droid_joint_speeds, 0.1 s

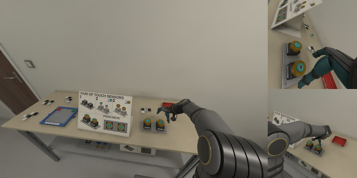R joints 9 9 -2 111 43 45 -80, 485 17 132, 0 0 -100, 74 67 0, 81, tips 13 -10 103, 18 89 104, 3 90 105. Torso joints 517. Base. Camera 28 171 660, 83 11 -55, 13 -99 0

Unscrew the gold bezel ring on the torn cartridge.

[0.00, 0.00, 0.00, 0.00, 0.00, 0.00, 0.00, 0.00, 0.000, 0.000, 0.000, 0.000, 0.000, 0.000, 0.000, 0.000, 0.000, 0.000, 0.000, 0.000, 0.00]
